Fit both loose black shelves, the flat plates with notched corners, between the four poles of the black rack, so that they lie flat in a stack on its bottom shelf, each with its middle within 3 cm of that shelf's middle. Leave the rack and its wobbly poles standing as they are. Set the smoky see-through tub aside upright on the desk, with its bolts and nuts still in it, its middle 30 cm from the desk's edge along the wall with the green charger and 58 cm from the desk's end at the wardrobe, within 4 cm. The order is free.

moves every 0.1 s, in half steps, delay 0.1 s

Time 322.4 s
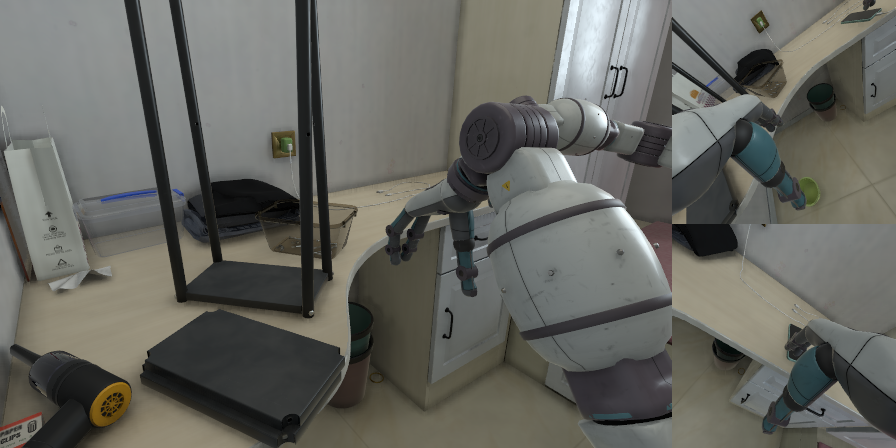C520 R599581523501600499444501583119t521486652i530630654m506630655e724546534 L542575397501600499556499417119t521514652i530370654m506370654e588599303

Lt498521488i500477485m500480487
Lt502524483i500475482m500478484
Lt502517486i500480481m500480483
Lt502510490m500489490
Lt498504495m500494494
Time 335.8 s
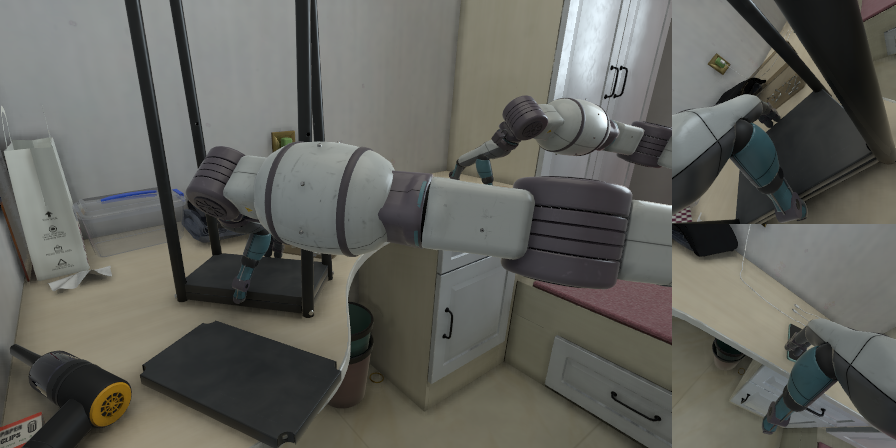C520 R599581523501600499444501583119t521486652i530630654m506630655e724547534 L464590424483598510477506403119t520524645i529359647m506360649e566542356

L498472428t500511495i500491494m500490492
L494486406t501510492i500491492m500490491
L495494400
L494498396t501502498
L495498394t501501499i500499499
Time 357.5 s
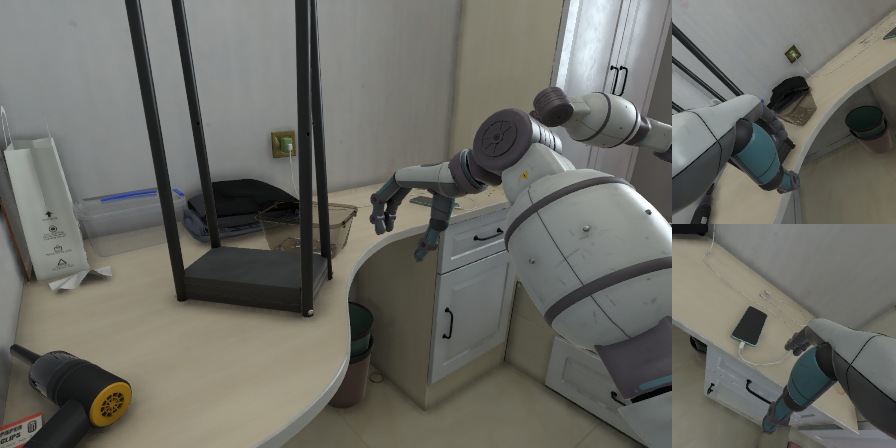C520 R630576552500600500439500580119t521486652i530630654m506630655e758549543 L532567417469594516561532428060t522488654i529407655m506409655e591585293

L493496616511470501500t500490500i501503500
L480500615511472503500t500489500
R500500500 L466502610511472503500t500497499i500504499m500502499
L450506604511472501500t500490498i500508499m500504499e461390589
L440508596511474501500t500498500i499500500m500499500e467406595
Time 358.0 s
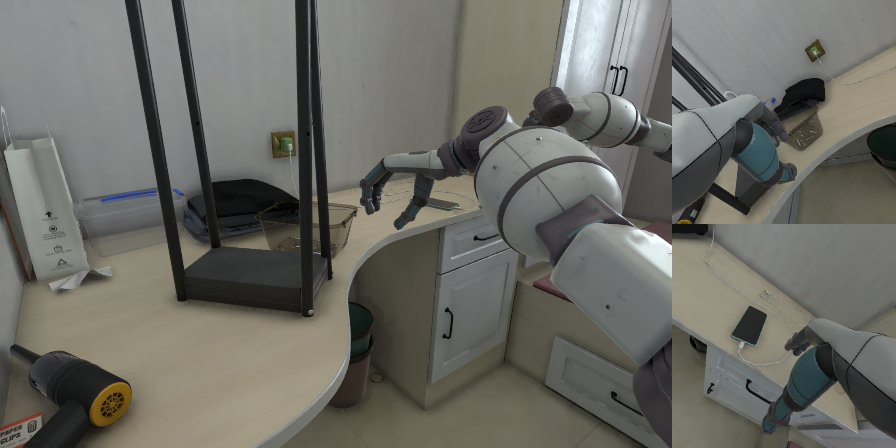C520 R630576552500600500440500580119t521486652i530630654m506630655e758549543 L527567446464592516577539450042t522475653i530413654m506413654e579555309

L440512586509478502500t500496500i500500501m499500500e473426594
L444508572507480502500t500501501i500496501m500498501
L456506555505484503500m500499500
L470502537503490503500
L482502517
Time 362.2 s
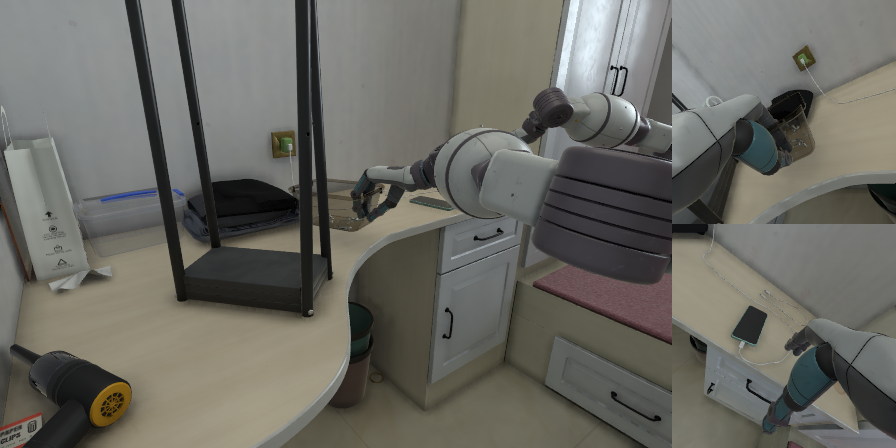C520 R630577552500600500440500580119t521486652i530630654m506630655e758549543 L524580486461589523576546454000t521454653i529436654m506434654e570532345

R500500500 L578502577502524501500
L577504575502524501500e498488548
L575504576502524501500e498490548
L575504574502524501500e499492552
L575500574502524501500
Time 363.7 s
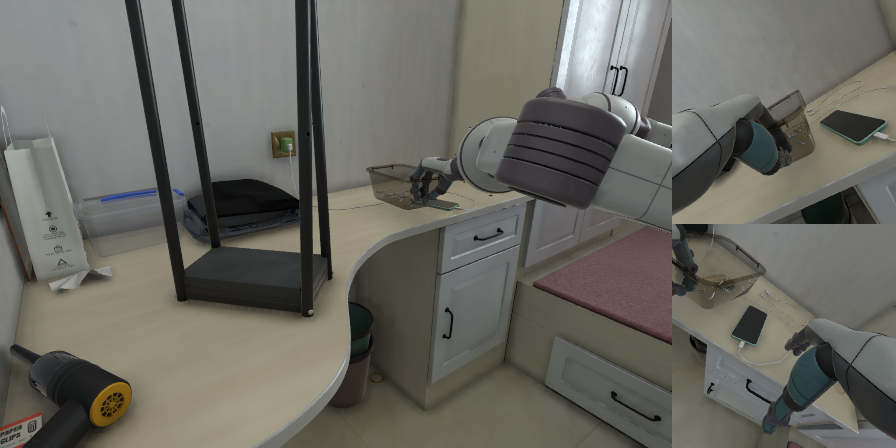C520 R630577552500600500440500580119t521486652i530630654m506630655e758549543 L565582527473588540549548427000t521454653i529436654m506434654e571524374

L498538500504492499500
L498546500
L498538500502496500500
L500520500
hold
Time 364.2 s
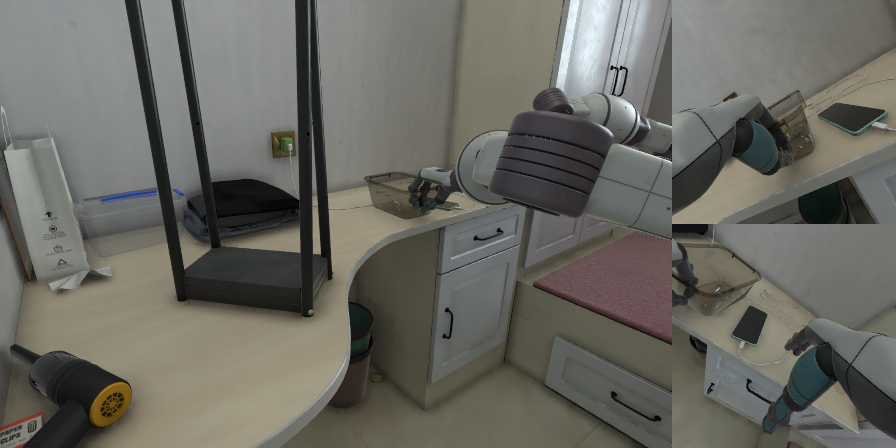C520 R630577552500600500440500580119t521486652i530630654m506630655e758549543 L565590527472587540553548430000t521454653i529436654m506434654e570528377

hold
Lm501506497
Lt502487496i500510496m501505498
Lt501496499i500503499m500502499
Lt500501500i500499500m499500500
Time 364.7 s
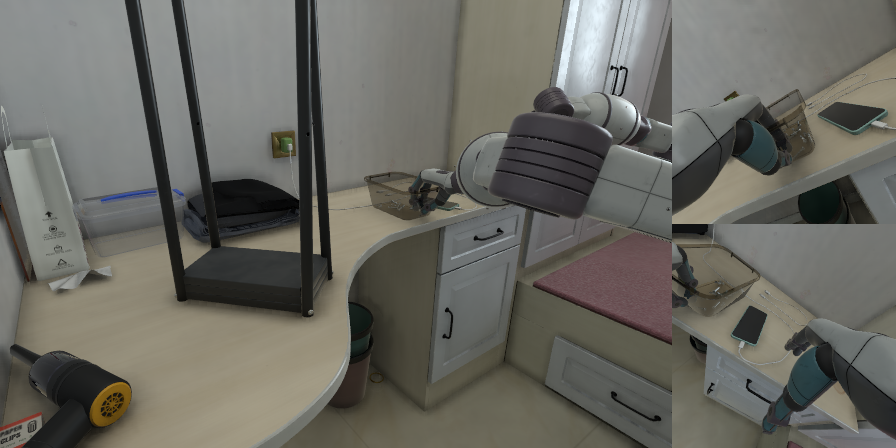C520 R630577552500600500440500580119t521486652i530630654m506630655e758549543 L565590527472587540553549431000t521453653i529436654m506434654e570528377

Lm499499500
L498504500t500501500m500499500
Lt500501500i500500499
L500498500t500503500i500497500m500497500
L503482495498500499500t500507500i500489501m500493500
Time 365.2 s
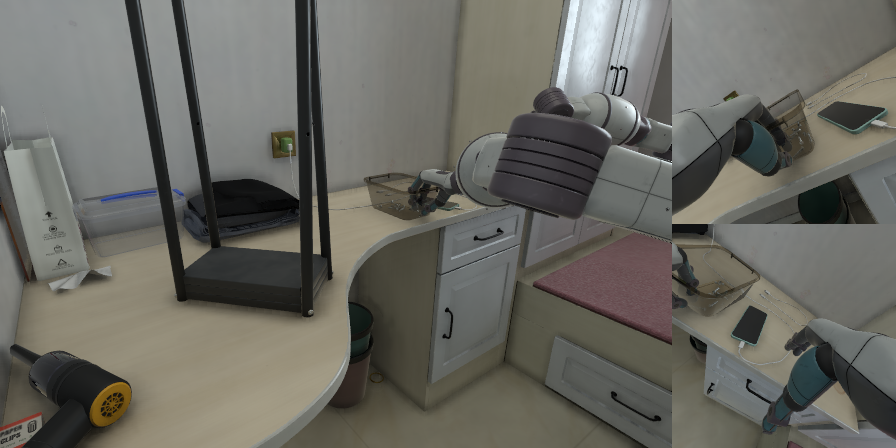C520 R630577552500600500440500580119t521486652i530630654m506630655e758549543 L565590527472587540553549431002t521456653i530434655m505432654e570528377

L506462492t501510500i500486500m500490500
L509442487495500497500t501511500i500487500m500489500
L511434485495500495500t501511500i500489499m500489500e510468481
L510426483495500495500t500509500i500491500m500490500
L511428481493500496500t500504500
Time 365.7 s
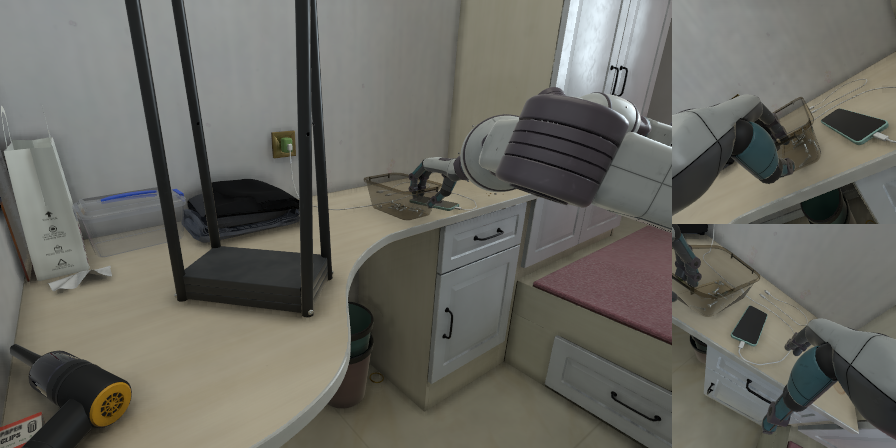C520 R630577552500600500440500580119t521486652i530630654m506630655e758549543 L567580525474589538554546429030t521468653i530418655m505418654e572523374

L519428470493500496500
L527432460
L528442458497500497500
L523456463495500497500
L518470473
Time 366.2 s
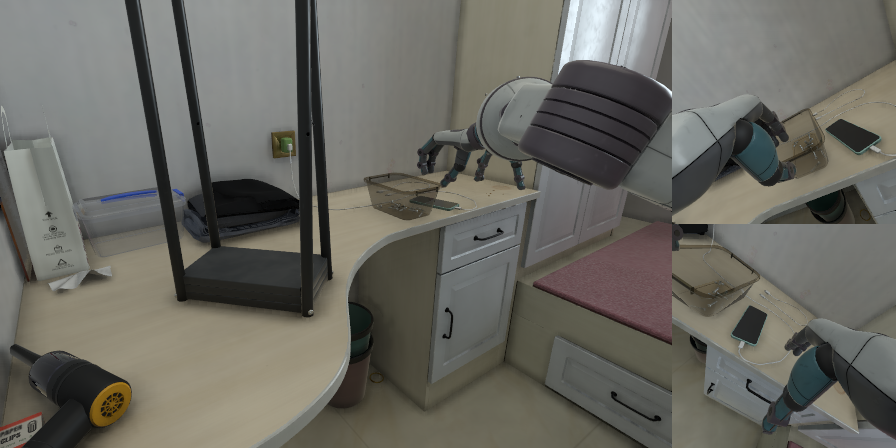C520 R630577552500600500440500580119t521486652i530630654m506630655e758549543 L572562516477591534555541428040t521473653i530412655m505412654e575514365

L513480480498500499500
L505490488
L501496496
hold
L500500502
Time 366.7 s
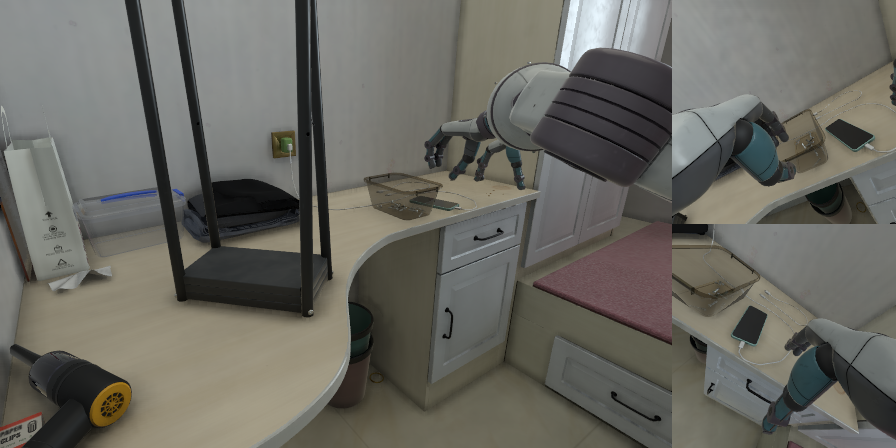C520 R630577552500600500440500580119t521486652i530630654m506630655e758549543 L575558511478592532556539427040t521473653i530412655m505412654e576512361

hold
hold
hold
hold
hold
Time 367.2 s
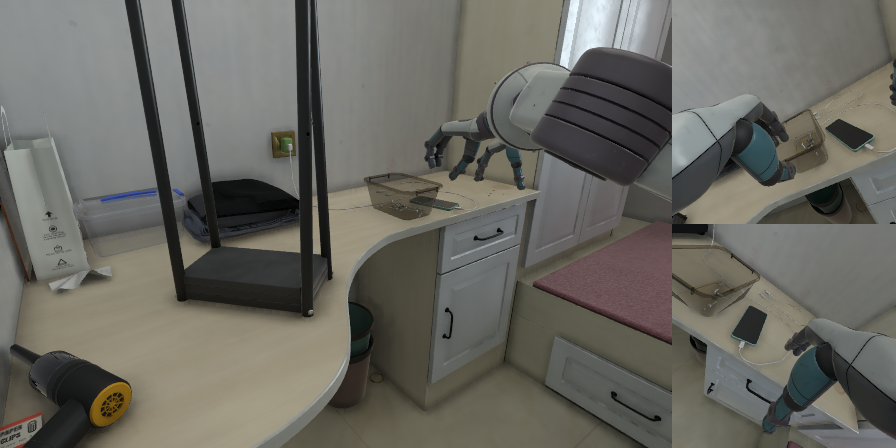C520 R630577552500600500440500580119t521486652i530630654m506630655e758549543 L575558511478592532556539427040t521473653i530412655m505412654e576512361

hold
hold
hold
hold
hold
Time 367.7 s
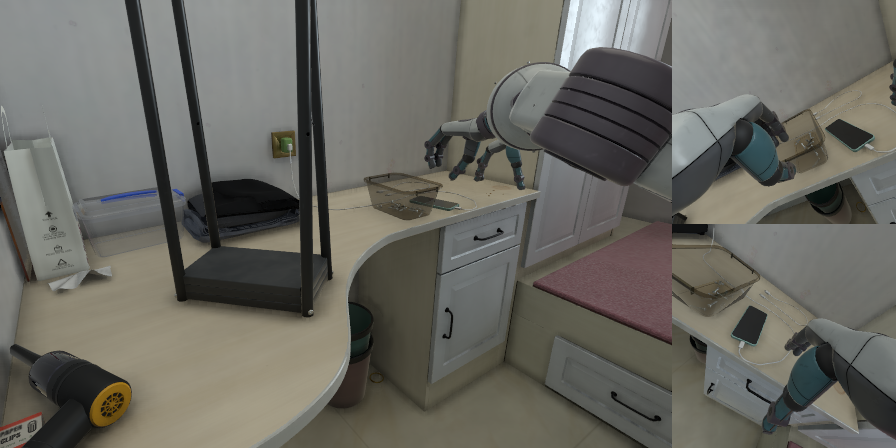C520 R630577552500600500440500580119t521486652i530630654m506630655e758549543 L575558511478592532556539427040t521473653i530412655m505412654e576512361

done
